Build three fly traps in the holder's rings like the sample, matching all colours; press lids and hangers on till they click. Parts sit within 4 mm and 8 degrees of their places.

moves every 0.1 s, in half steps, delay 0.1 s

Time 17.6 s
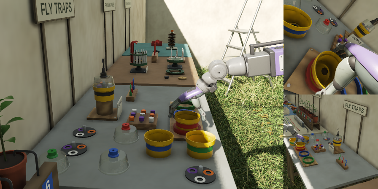C517 R545606527501600499402502522093t515477616i521616611m504617616r488616613l472610592e597551523

hold
R502490493l500501499
R504474480i500499500
R508462453
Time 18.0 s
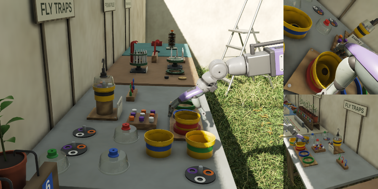C517 R545604526501600499402502522093t515477616i521616611m504618615r488618611l471613590e597549521

R513458422
R516460394
R519466376
R519476374
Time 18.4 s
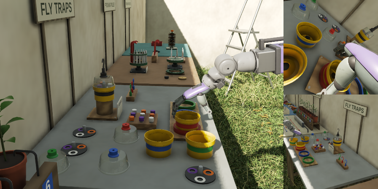C517 R548596506501600499402501522093t515477616i521615611m504618615r488618611l471613590e600543505

R518488381
R516502405501500502500
R511516436
R507518468
